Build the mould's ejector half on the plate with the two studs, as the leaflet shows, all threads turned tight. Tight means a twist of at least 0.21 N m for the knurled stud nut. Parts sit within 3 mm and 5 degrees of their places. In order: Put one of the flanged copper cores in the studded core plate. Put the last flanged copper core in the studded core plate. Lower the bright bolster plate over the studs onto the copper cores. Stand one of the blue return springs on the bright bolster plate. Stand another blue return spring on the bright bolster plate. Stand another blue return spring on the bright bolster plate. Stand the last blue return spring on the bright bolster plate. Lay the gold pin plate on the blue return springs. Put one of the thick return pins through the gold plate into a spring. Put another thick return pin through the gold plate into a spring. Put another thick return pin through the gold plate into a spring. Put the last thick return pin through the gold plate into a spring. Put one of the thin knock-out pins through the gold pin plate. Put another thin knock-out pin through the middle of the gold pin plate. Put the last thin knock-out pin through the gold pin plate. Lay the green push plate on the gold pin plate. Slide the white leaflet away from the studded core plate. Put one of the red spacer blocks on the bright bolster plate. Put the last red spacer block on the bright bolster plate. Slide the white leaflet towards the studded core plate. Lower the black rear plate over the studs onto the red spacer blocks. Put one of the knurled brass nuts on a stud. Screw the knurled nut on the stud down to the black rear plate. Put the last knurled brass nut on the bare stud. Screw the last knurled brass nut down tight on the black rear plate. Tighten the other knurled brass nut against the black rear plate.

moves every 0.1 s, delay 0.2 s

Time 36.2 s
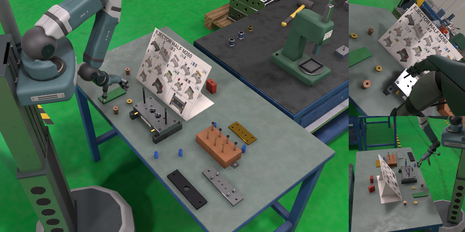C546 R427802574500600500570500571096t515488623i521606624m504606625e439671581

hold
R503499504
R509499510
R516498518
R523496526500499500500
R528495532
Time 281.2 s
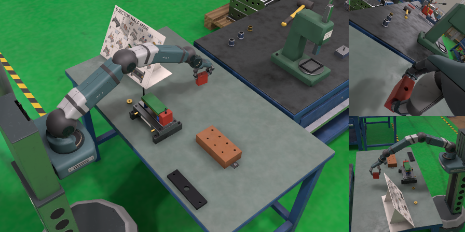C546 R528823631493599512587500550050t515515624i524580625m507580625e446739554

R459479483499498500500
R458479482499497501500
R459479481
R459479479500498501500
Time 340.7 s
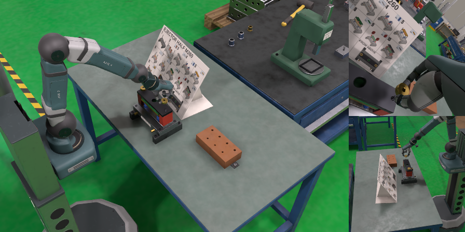C546 R485799558500600500589500545012t515528624i515566625m507544563e398691511

hold
hold
hold
R501501500500500499500
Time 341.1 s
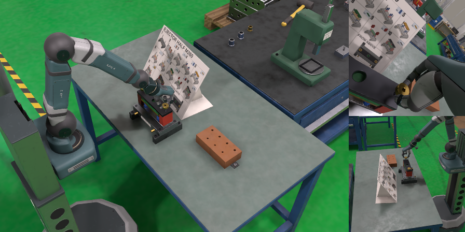C546 R485803557500600500590500544012t515528624i515566625m507544563e402692512

R501502500
R501505500500500499500
R500507500
hold
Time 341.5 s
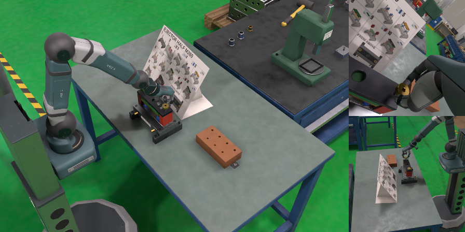C546 R485804557501600500590499544012t515528624i515566625m507544563e402692512

hold
R500500500
hold
hold
hold
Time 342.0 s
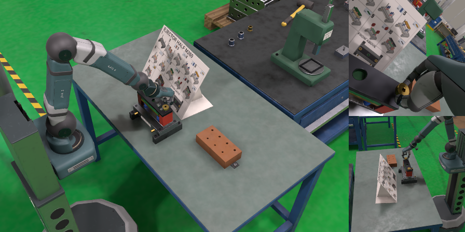C546 R485806557501600501590499544012t515528624i515566625m507544563e403692513

R500502500
R500505500t501507499i501493499m500501499
Rt500502500i500498500m500501500
R500502500t500499500i500501500m500499500
Rt500497500i500504500m500499501
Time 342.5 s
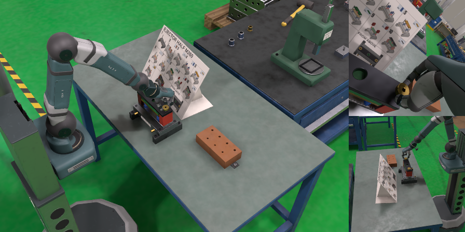C546 R486807557501600501590499544012t515528624i515566625m507544563e404693513

Rt500495500i500505500
Rt500493500i500506500m500499505
Rt500495500m500500506
Rm499500506
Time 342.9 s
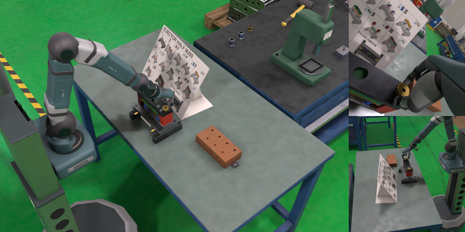C546 R486807557501600501590499544017t515525624i515570625m507544563e405693514

Rm499500506
hold
Rm500500503
hold
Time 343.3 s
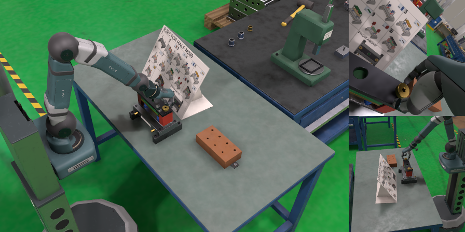C546 R486807557501600501590499544024t515520624i515574625m506543571e405693514

hold
R505501502t500492500i500508500
R509502505500500501500
R511502512499498501500
R510501517500497500500t500497500
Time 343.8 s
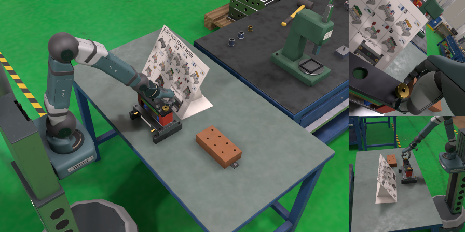C546 R486807558501600501590499544027t515518624i515576625m506543574e405693514

R509500517500497500500
R510500514
R513500508t501507500
R515500503501501499500t499510500
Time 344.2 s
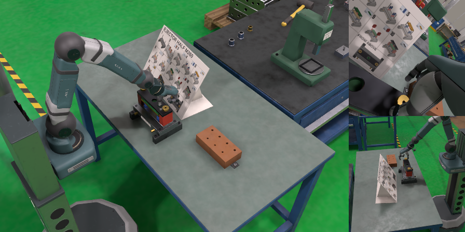C546 R490808563500600500588500547042t514505624i515582625m506543574e410694517

R515500497501502499500t496511500
R513500493500503500500t493512500
R509501489500502500500
R503501486500502500500t487503500
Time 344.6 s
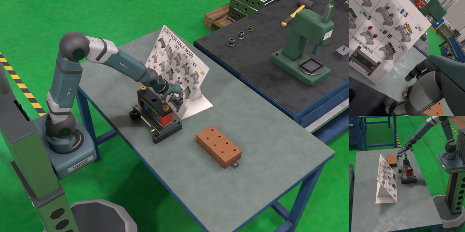C546 R495808565500600500589500545039t525508624i515582625m506543574e413696518

R496501487t489498500
R491501489500501500500t490495500
R488501492t493492500
R486501496500499500500t498489500
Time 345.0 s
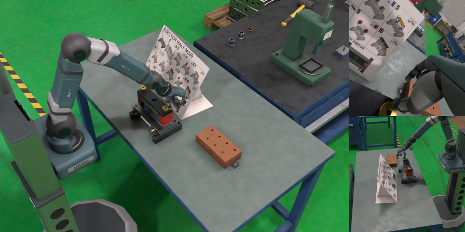C546 R497808560500600500591500542026t515521624i515582625m506543574e414696517

R486500502500498500500t501489501
R487500507500497500500t504490501
R491500511500497500500t507493501
R496500514500497500500t509497501
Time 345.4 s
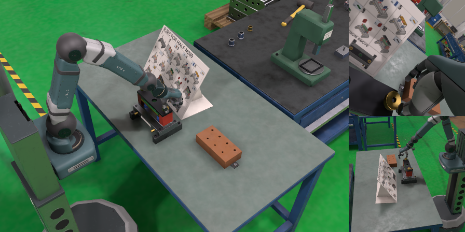C546 R493808558500600500591500542034t505514623i515582625m506543574e410694516

R502500514500498500500t511501501
R507500512t511505501
R512500508t508508500
R514500504t504511500
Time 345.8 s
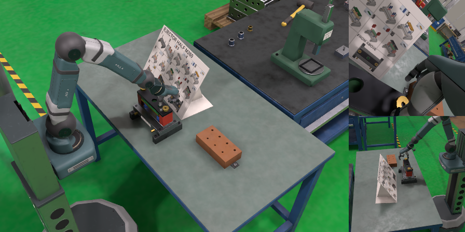C546 R490808563500600500589500547046t511502624i515582625m506543574e410695517

R514500498500502499500t500512500
R512499492500503499500t497511500
R508500488500503500500t494508500
R503501486500503500500t491502500
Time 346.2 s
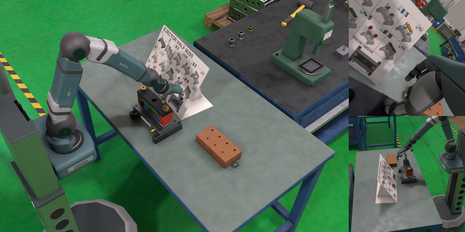C546 R495808565500600500589500546039t525508624i515582625m506543574e413696519

R497501486t490497500
R492501488500501500500t488493501
R487501492t489489501
R484502496500499500500t493486501
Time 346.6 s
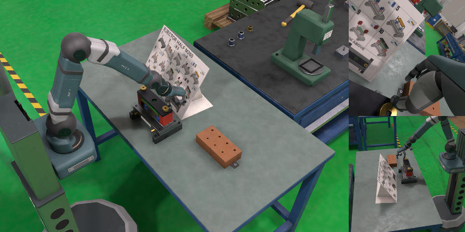C546 R497808560500600500591500542025t521523623i515582625m506543574e413696517

R484502502500498500500t498484501
R487501507500497500500t503486500
R492500511500497500500t506491500
R497500513500497500500t509496501
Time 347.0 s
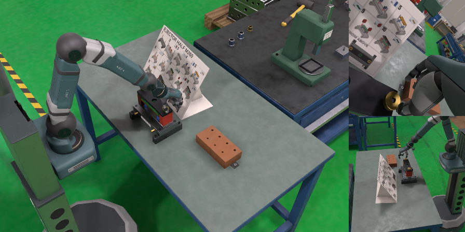C546 R492808558500600500591500542034t505514624i515582625m506543574e410694516

R502500514500497500500t510500501
R507500512t510504501
R511500508t508509501
R513500503500501500500t504511501
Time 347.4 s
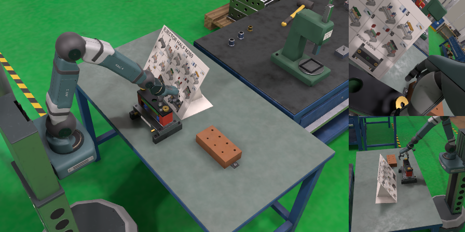C546 R490808563500600500588500547047t511500624i515582625m506543574e410695517

R514499497500502500500t501513500
R513499493501503500500t497513500
R509500489501503499500t493511500
R504500486500502499500t489507500
